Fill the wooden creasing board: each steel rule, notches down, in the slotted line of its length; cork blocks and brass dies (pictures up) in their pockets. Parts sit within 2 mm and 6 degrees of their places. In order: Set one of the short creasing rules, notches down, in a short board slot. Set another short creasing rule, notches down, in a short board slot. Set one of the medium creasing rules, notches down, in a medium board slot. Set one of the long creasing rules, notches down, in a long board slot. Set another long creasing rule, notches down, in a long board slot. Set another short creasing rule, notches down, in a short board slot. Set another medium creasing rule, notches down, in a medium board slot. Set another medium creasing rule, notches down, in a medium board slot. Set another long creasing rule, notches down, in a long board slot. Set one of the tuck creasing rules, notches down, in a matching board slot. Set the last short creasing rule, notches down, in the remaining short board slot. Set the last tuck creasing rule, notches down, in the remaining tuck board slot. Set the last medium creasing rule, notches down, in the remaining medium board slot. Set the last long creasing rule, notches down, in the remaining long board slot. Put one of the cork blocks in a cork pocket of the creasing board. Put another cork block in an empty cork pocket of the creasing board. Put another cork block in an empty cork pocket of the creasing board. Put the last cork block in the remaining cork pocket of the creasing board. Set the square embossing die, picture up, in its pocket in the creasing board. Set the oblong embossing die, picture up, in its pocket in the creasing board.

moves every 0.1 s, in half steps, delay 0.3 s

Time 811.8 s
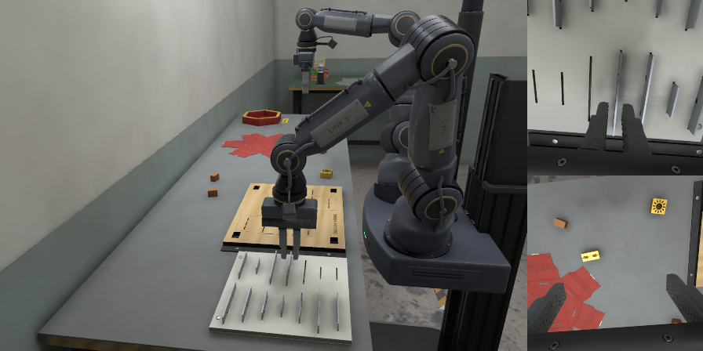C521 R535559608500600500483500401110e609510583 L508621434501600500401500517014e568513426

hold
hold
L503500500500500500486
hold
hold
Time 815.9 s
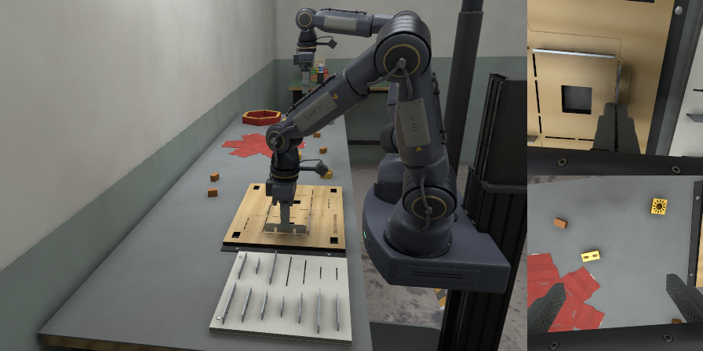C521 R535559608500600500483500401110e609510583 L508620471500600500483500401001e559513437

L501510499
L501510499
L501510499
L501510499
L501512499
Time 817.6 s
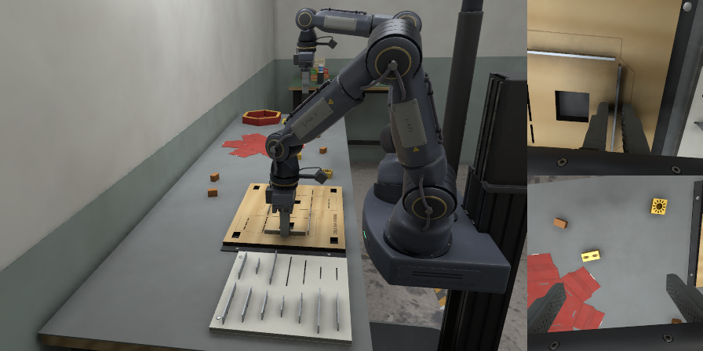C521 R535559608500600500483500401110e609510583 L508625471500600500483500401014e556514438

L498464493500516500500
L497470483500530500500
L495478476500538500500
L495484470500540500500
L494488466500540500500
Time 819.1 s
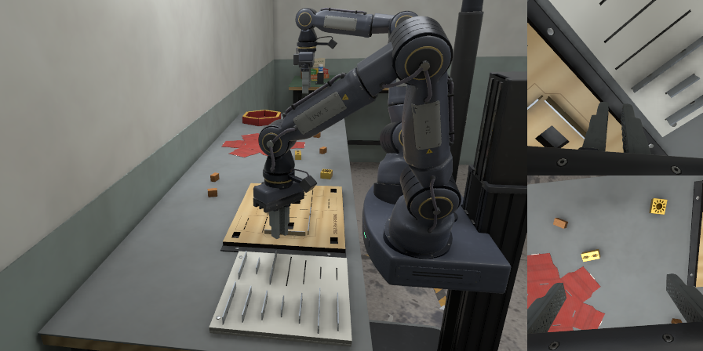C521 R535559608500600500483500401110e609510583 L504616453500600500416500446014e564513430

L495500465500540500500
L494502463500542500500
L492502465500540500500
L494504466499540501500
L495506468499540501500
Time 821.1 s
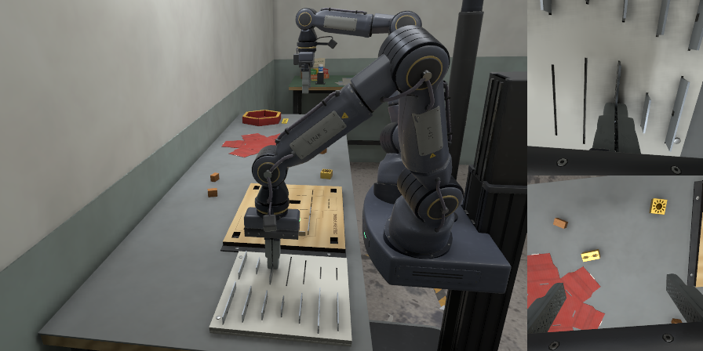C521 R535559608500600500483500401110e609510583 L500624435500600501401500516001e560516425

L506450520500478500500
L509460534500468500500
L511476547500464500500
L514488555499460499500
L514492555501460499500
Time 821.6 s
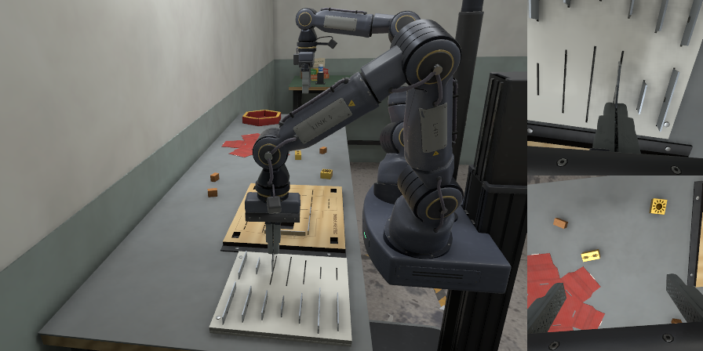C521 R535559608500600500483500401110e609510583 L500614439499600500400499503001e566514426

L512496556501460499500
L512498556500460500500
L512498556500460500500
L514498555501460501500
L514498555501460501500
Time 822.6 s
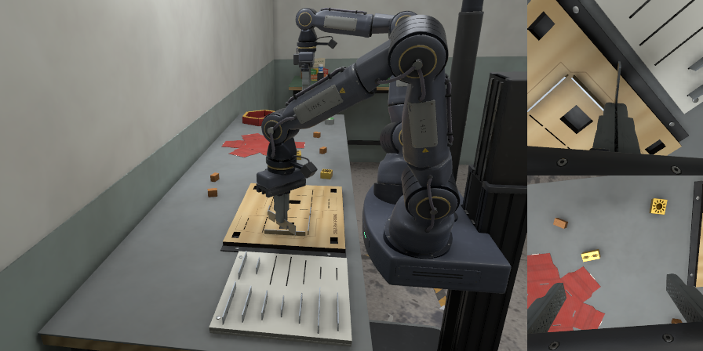C521 R535559608500600500483500401110e609510583 L506612468500600500423499437001e563513433

L514500555500460500500
L512502556501458501500
L512504554501460501500
L512506554500460500500
L512516551500460500500
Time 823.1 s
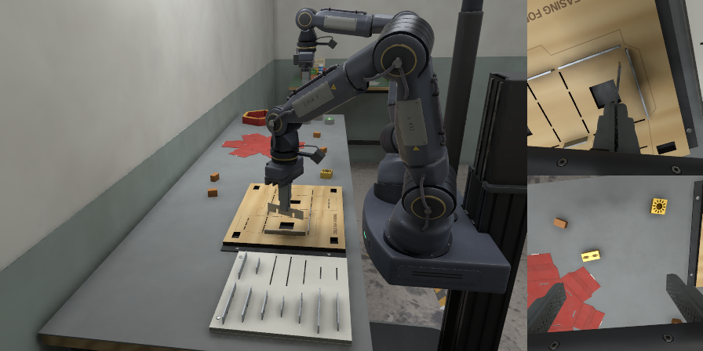C521 R535559608500600500483500401110e609510583 L509613483500600500451500413001e559513438

L512526545500460500500
L507530527501472501500
L504528510503486500500
L503518500
hold
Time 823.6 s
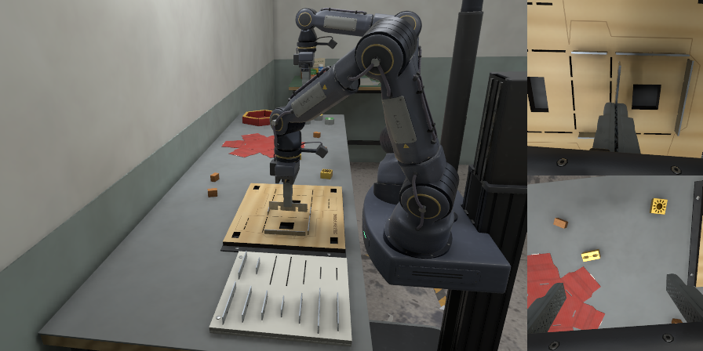C521 R535559608500600500483500401110e609510583 L512618495500600499482499402001e553513447

L501500499500500500500
L501498499
hold
L501500499
L501502499499500501500
L501506499
L501510499
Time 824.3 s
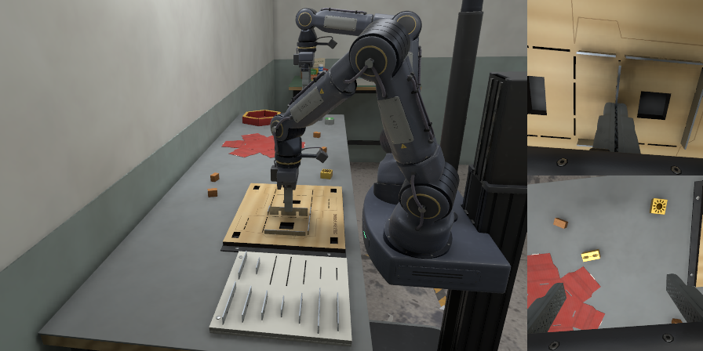C521 R535559608500600500483500401110e609510583 L512620495500600500484500401001e552514447

L501512499
L501512499
L501510499
L501510499
L501510499
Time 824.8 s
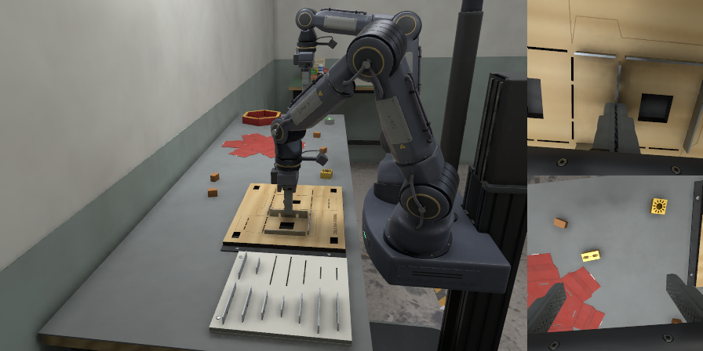C521 R535559608500600500483500401110e609510583 L512623495500600499484499401001e551514449

hold
hold
L501502499500500500513
hold
hold
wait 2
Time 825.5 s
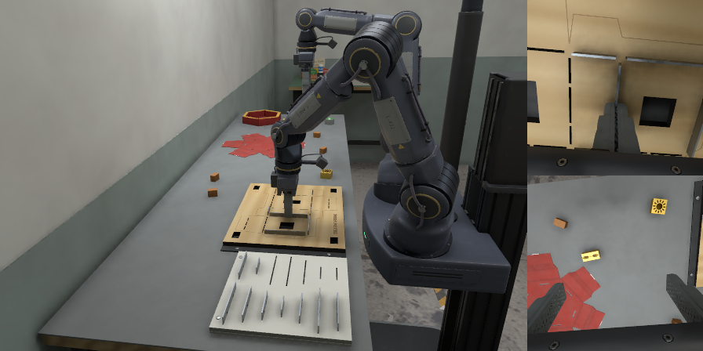C521 R535559608500600500483500401110e609510583 L512625495500600499484499401001e550515449

hold
L503496500
L501482499500502500500
L501466496500506500500
L495460482500518500500
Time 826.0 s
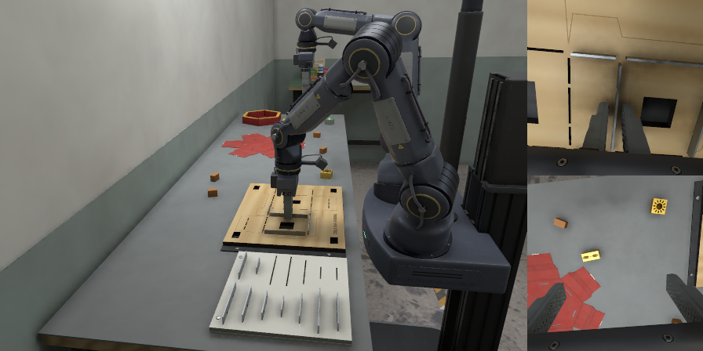C521 R535559608500600500483500401110e609510583 L512625495500600499484499401014e550515449

L490464468500532500500
L485474455500538500500
L484486448500540500500
L484492445500540500500
L484494445500540500500
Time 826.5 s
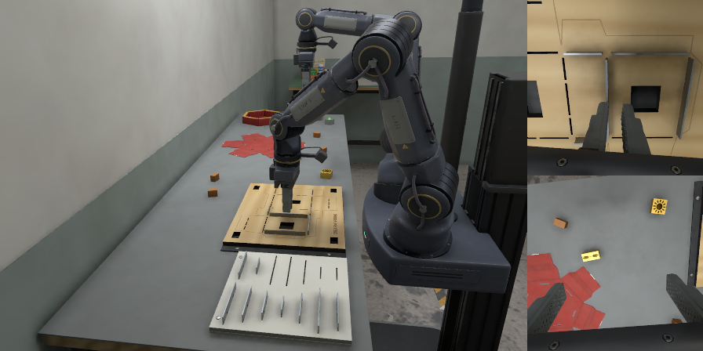C521 R535559608500600500483500401110e609510583 L510617490500600499468499405014e554513443

L482496444500540500500
L482498444500540500500
L484500445500540500500
L484500445500542500500
L482498444499542501500
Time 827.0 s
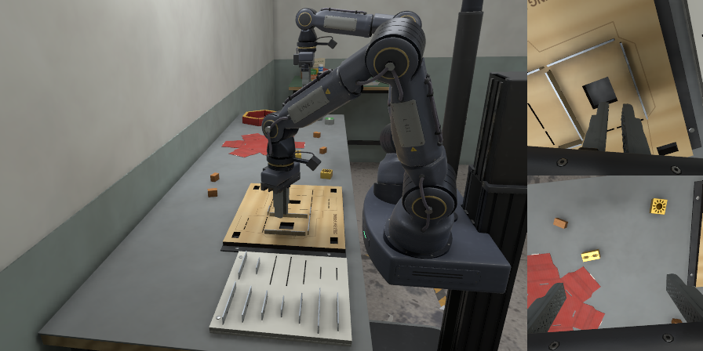C521 R535559608500600500483500401110e609510583 L505616476500600500437500422014e557514436

L482498447499540501500
L482498447500540500500
L482500447500540500500
L482500444500540500500
L484500445500540500500
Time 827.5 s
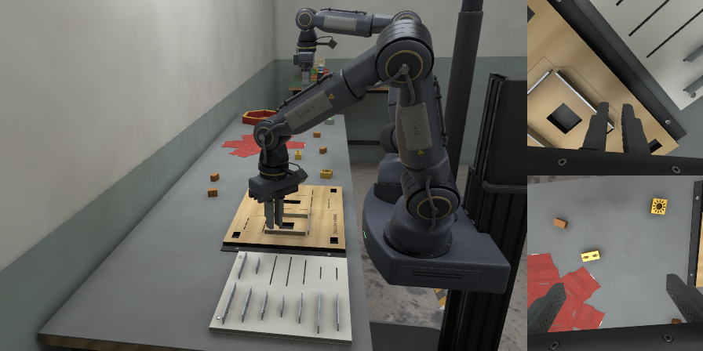C521 R535559608500600500483500401110e609510583 L500616462500600500413500450014e559515431

L484500445500540500500
L484500445499540501500
L484504445499540501500
L484508448500540500500
L487518456500536500500
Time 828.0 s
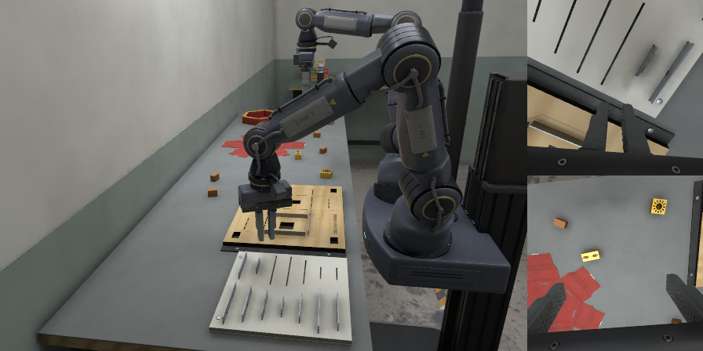C521 R535559608500600500483500401110e609510583 L495616448500600500401500484014e559516427

L490528465499530501500
L494534480499518501500
L498530493
L503516500500502500500
hold
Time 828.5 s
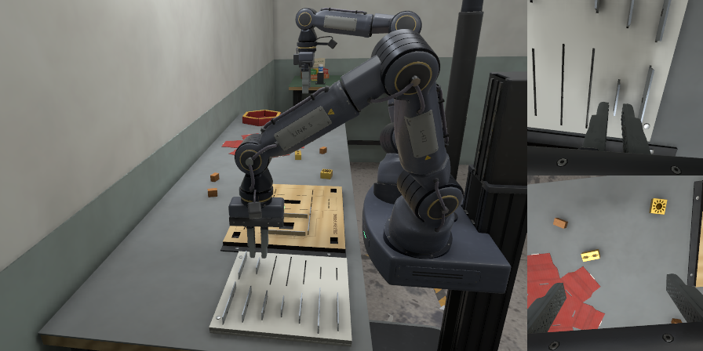C521 R535559608500600500483500401110e609510583 L491622437500600500401500516014e555519424

hold
hold
L501500501500500500486
hold
hold
L501498499
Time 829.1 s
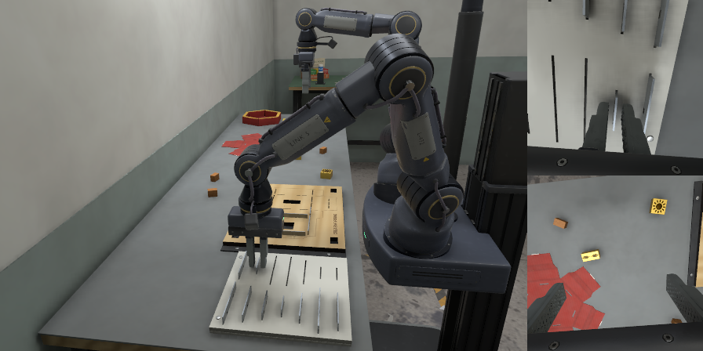C521 R535559608500600500483500401110e609510583 L491624437500600500401500517014e554520424

hold
hold
L503496500
L503482500
L504464504
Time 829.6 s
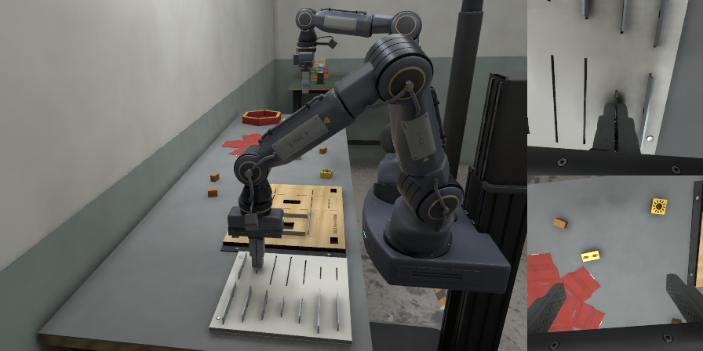C521 R535559608500600500483500401110e609510583 L491624437500600500401500517001e554520424

L510448524
L521442548
L532458576
L541478593
L545492603
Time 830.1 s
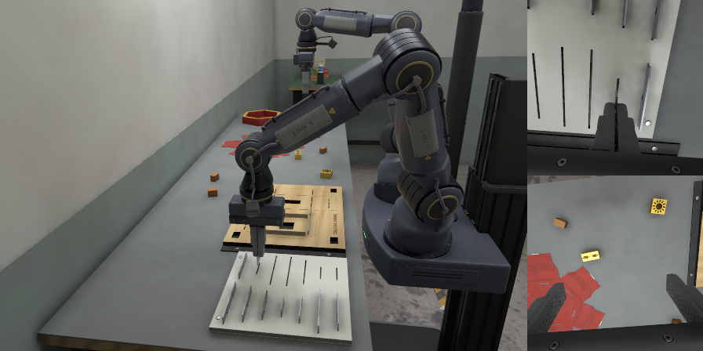C521 R535559608500600500483500401110e609510583 L493615441500600500401500517001e559517425

L545498603
L544500604
L545500603
L545498603
L545498603
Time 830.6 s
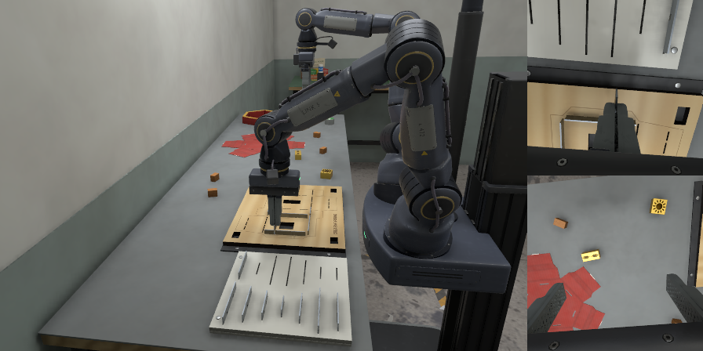C521 R535559608500600500483500401110e609510583 L505612470500600500401500517001e561514430

L545498603
L547500604
L545500603
L545500603
L545498603
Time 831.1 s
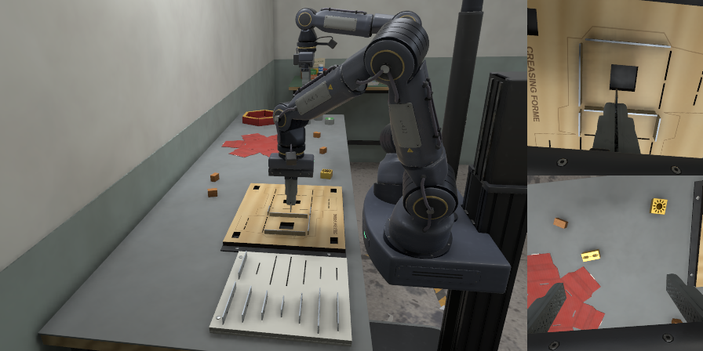C521 R535559608500600500483500401110e609510583 L517612496500600499401500517001e555514439

L544498601
L544502604
L544508598
L537520583
L529530565
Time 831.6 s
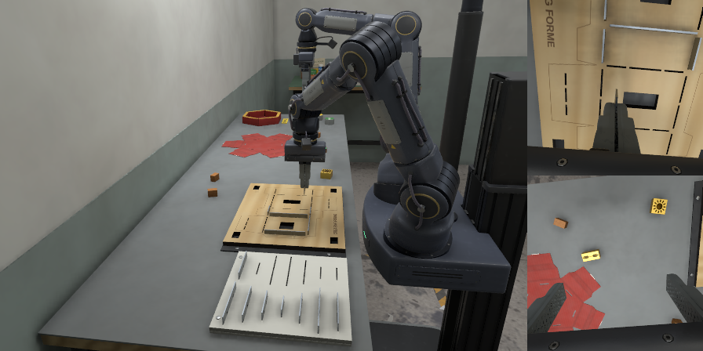C521 R535559608500600500483500401110e609510583 L527613520500600500401500517001e547516455

L517532534
L507526510
L501514499
L500504497
hold
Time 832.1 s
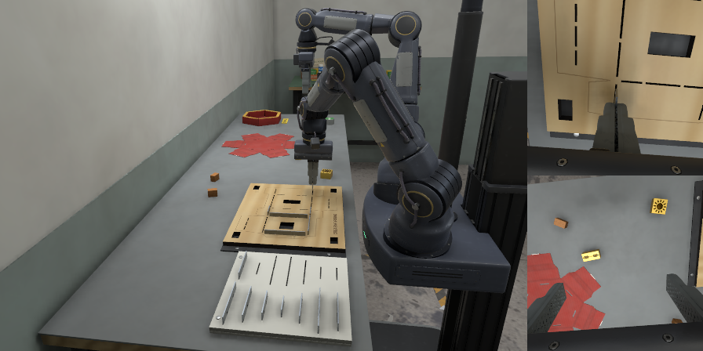C521 R535559608500600500483500401110e609510583 L533619534500600500401500517001e543519469

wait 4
L503500497
hold
hold
hold
L500500497500498500500
L500502497
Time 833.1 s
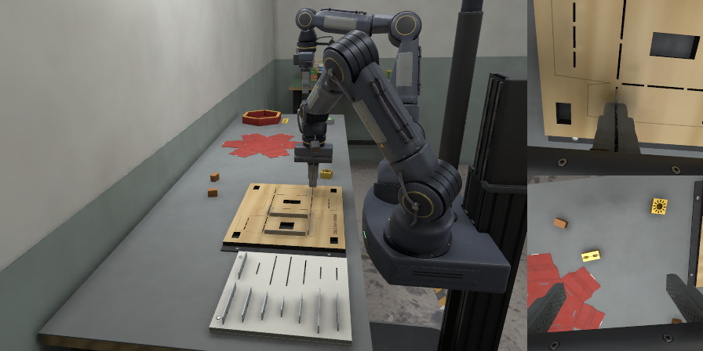C521 R535559608500600500483500401110e609510583 L533620534500600500401500517001e543519469

L501506499
L501508499
L501510499
L501510499e490506502
L501512499
L501512499
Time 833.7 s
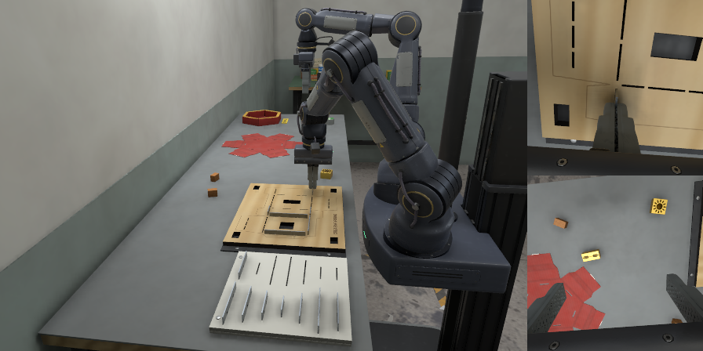C521 R535559608500600500483500401110e609510583 L533622534500600500401500516001e543520470

L501510499
L501506499
hold
hold
L500500497501500501513
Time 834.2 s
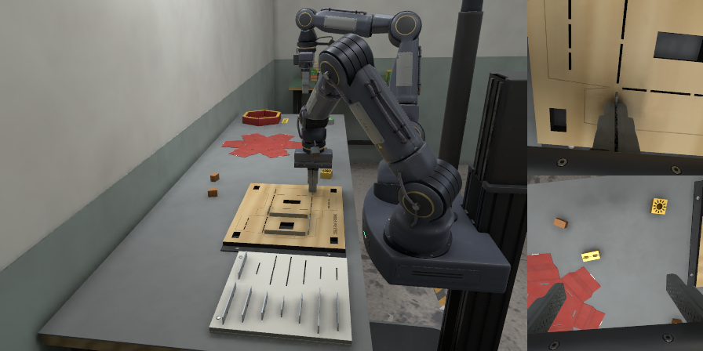C521 R535559608500600500483500401110e609510583 L533625534500600500401500516001e541521471

hold
hold
hold
hold
L503500497500500500500
L504492499
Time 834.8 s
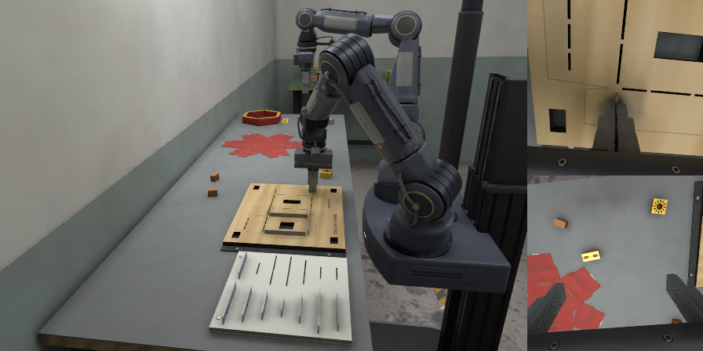C521 R535559608500600500483500401110e609510583 L533625534500600500401499516012e541521470

L503476500
L493462485
L478456454
L463464423
L455476406
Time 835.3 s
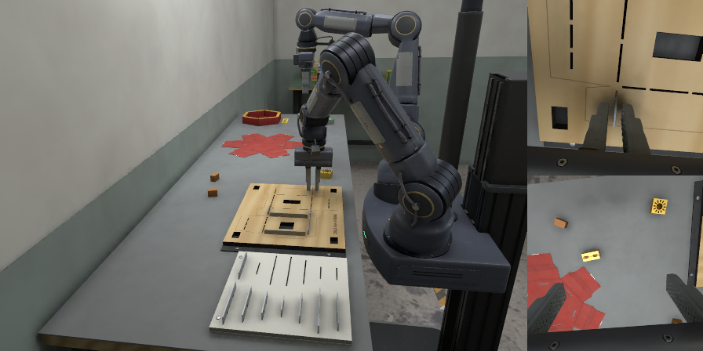C521 R535559608500600500483500401110e609510583 L532621533500600500401499516014e542520468

L450490399
L449496398
L450500399
L452500397
L450498399
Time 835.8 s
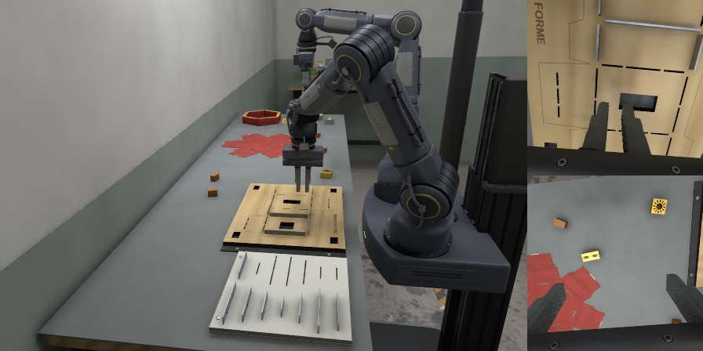C521 R535559608500600500483500401110e609510583 L521616511500600501401500516014e547516449

L449498398
L450500399
L450500399
L449500398
L449498400
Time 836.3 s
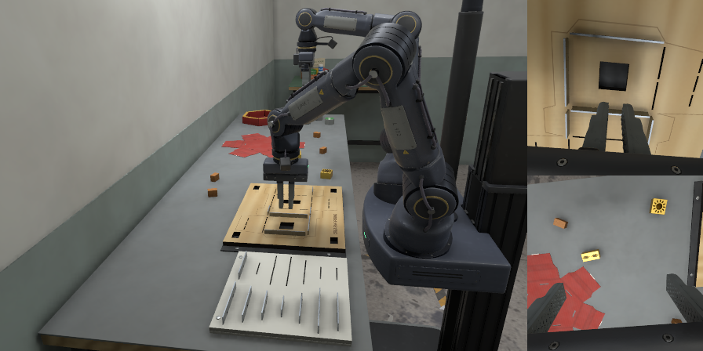C521 R535559608500600500483500401110e609510583 L507616485500600501401500516014e553516436

L449498398
L449498398
L450500399
L449504398
L455512409
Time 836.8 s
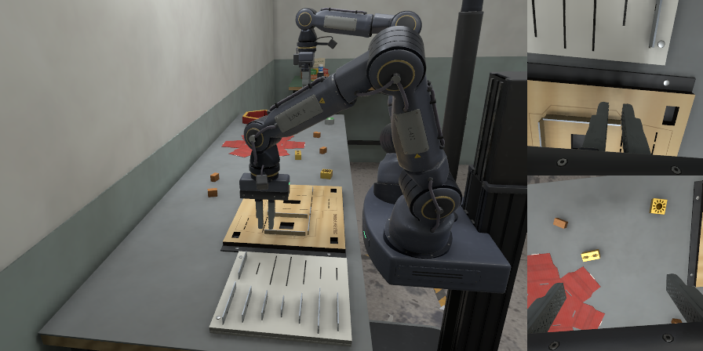C521 R535559608500600500483500401110e609510583 L494616459500600501401500516014e554517428

L465526427
L480534455
L493536479
L500526494
hold
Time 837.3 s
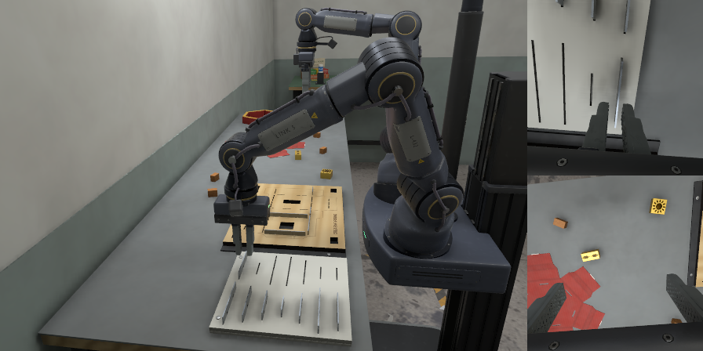C521 R535559608500600500483500401110e609510583 L483621438500600501401500516014e549522424

hold
hold
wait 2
L501498504
hold
hold
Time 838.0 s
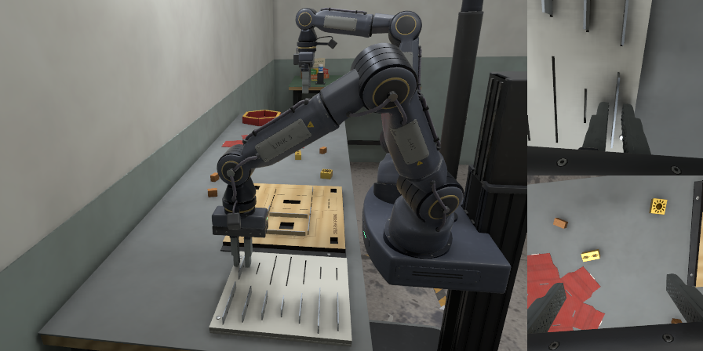C521 R535559608500600500483500401110e609510583 L483624438500600500401500516014e548523423

hold
L501500499500500500486
hold
hold
hold
L501496501
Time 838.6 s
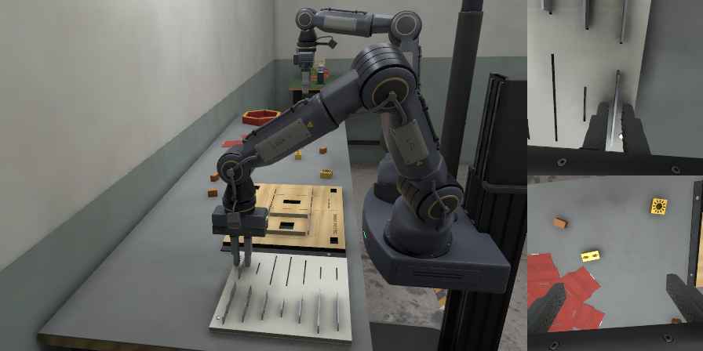C521 R535559608500600500483500401110e609510583 L483624438500600500401500516002e547523423

L501484501
L503466503
L507450521
L515442548
L521456579
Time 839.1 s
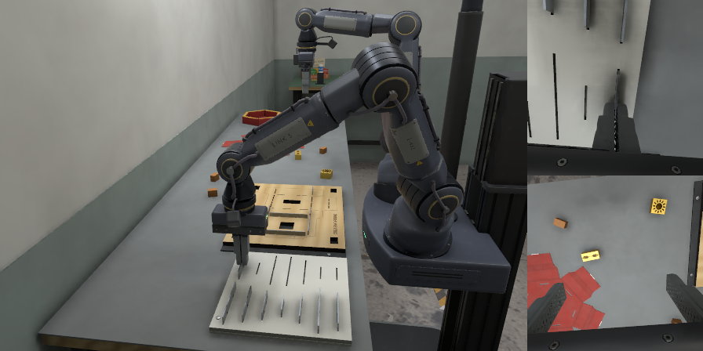C521 R535559608500600500483500401110e609510583 L483620439500600500401500516001e549522424

L527476599
L530492610
L531498608
L531502611
L530506607
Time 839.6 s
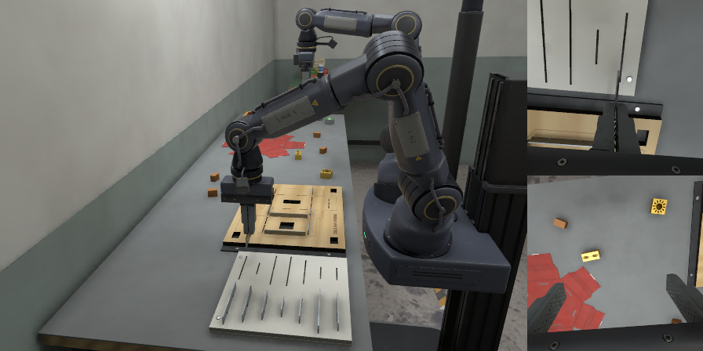C521 R535559608500600500483500401110e609510583 L488612458500600500401500516001e552518429

L526516594
L521528573
L515532542
L507528515
L503518500
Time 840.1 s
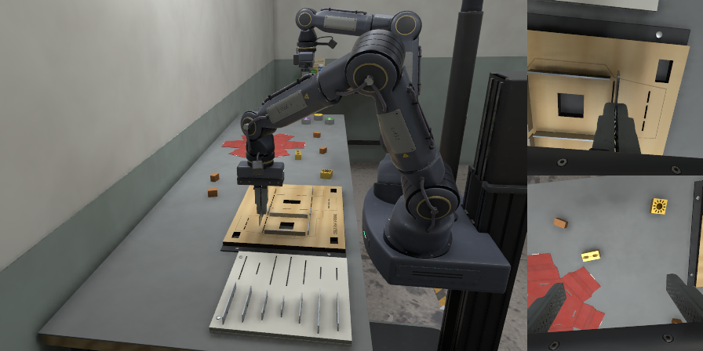C521 R535559608500600500483500401110e609510583 L495616483500600500401500516001e546519438

hold
hold
hold
hold
hold
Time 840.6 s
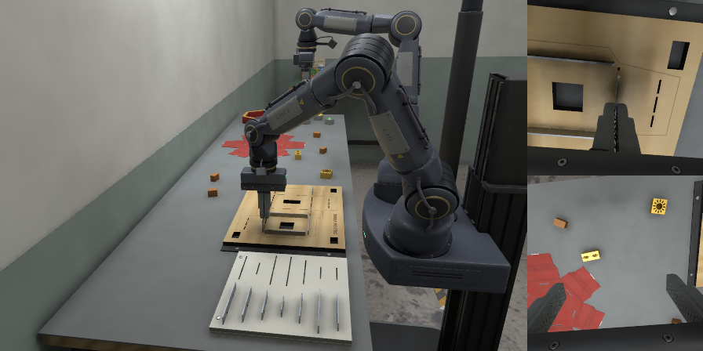C521 R535559608500600500483500401110e609510583 L496620486500600500401500516001e544520439

L500498497
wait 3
L501500499
L501502499
L503506497
L503508497
L501510499
L501510499
